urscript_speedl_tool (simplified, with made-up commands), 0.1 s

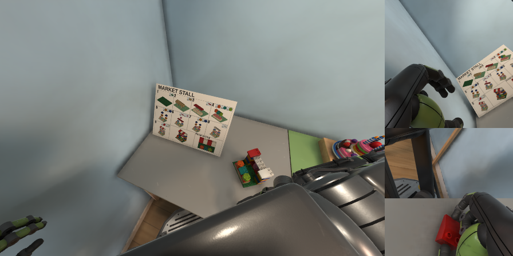R 213 638 49, -2 100 0, -88 -2 -47, 27, tips 16 18 107, 16 76 108, 6 44 63, -10 41 57, -22 41 52. L -344 365 -4, 33 64 69, -29 77 -57, 42, tips 15 -18 124, 24 -76 126, 6 -75 125, -10 -40 66, -21 -39 59. Base. Head -19 51. Camera 636, 0 77 63, 100 0 0

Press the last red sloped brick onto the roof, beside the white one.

right: speedl(in_tool([-0.015, -0.025, -0.145, 0.03, 0.02, 0.04]), a=5)
right: rq_move(223)
right: set_thumb([0.000, 0.000, 0.000])
right: set_index([0.000, 0.000, 0.000])
right: set_middle([0.000, 0.000, 0.000])
right: set_ring([0.000, 0.000, 0.000])
right: set_little([0.000, 0.000, 0.000])
left: speedl(in_tool([0.000, 0.000, 0.000, 0.00, 0.00, 0.00]), a=5)
left: rq_move(142)
left: set_thumb([0.000, 0.000, 0.000])
left: set_index([0.000, 0.000, 0.000])
left: set_middle([0.000, 0.000, 0.000])
left: set_ring([0.000, 0.000, 0.000])
left: set_little([0.000, 0.000, 0.000])
set_base([0.000, 0.000, 0.00])
set_head([0.00, 0.00])
